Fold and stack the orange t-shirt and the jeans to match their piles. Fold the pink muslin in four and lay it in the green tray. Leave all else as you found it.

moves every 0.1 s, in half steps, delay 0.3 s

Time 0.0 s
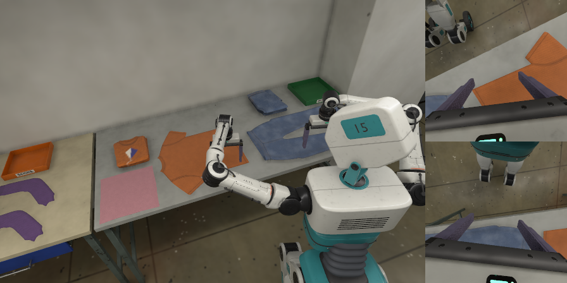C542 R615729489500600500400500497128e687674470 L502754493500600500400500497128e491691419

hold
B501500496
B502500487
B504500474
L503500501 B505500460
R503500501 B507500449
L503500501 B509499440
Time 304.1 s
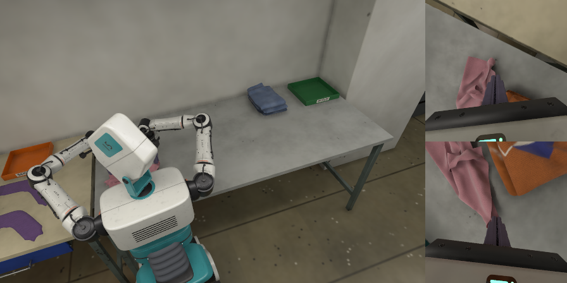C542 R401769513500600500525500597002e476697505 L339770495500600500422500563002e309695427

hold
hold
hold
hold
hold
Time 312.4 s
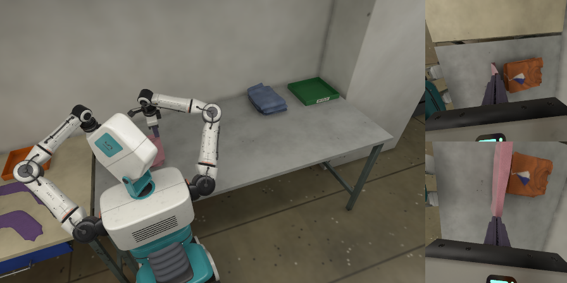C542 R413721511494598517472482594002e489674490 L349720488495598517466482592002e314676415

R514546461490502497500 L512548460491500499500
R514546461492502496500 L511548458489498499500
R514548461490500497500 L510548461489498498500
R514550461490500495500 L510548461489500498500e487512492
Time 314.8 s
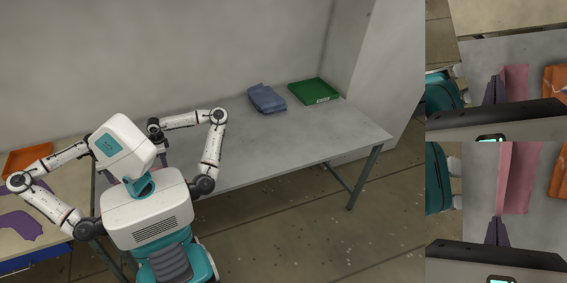C542 R421751486501600497472503596002e495682495 L357751463501600497465503594002e304685411

R493532534497504499500 L491532535497496499500
R490536537497504497500 L490536537497496499500
R490536537497502499500 L488536538498498501500e509512526
R489536536497502499500 L487538536498500501500e508512525
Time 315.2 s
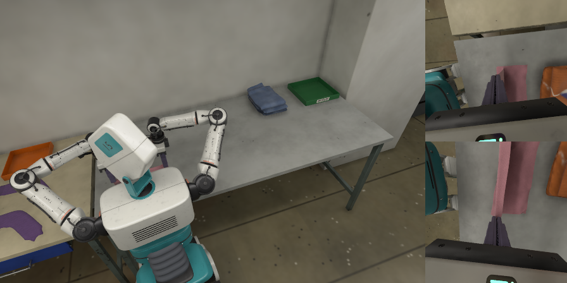C542 R420756492502600495475506597002e494685497 L356756469502600494463506593002e305688416

R491538535 L489538536e508516525
R489540536500500500500e486514509 L488540534500500500500e506520523
R489540536 L488538534e506520523
R489538536500500500500 L488538534500500500500e506522523
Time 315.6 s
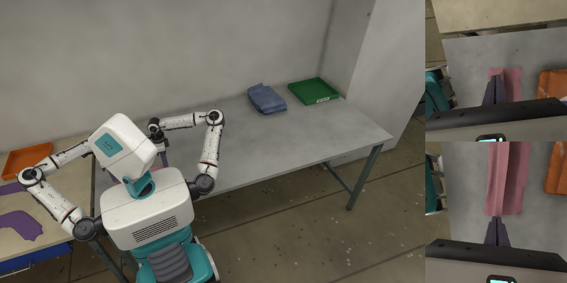C542 R418764499503600492476508597002e490690500 L353764477502600492462508592002e307692422

R488538534 L488538534e508520523
R492530526 L490532527
R495520516 L493520517
R497510510 L497510510
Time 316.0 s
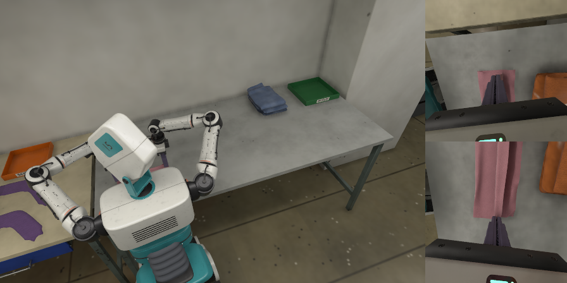C542 R416772506503600492476509597002e488693502 L351771483503600491462509592002e308695426

hold
hold
hold
hold
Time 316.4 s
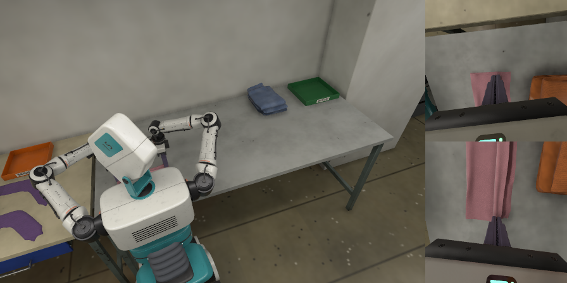C542 R414775509503600492476509597002e485695503 L350776487503600492462509592002e309698429

R499500504504500501500 L498500505504500501500
R498500511507500502500 L495500510510500503500
R496500514510500503500 L494500513515500506500
R497500516512500504500 L494500515519500506500
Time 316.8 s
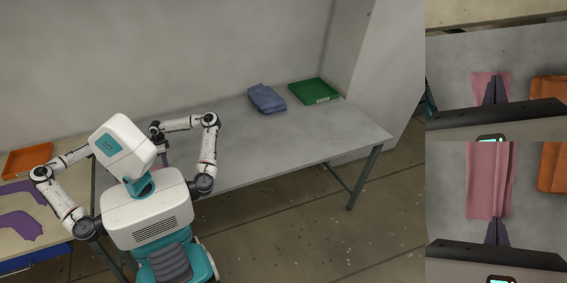C542 R414775510503600492476508597002e486695503 L350775487502600492462508592002e309698429

R498500513515500506500 L496500512520500508500
R499502511516500505500 L494502508520500508500
R501508508516500503500 L495506504522500507500
R502512506514500504500 L494512502521500505500e488492477
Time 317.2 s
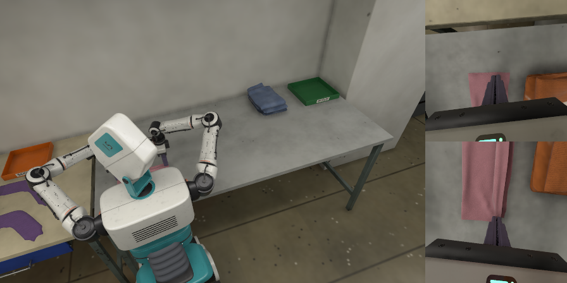C542 R414776513500600502476498597002e487694503 L349776490498600506462493592002e307697425

R501512502510500503500 L497514499515500506500
R502512499507500502500 L499512496510498505500
L499508496
R502504499
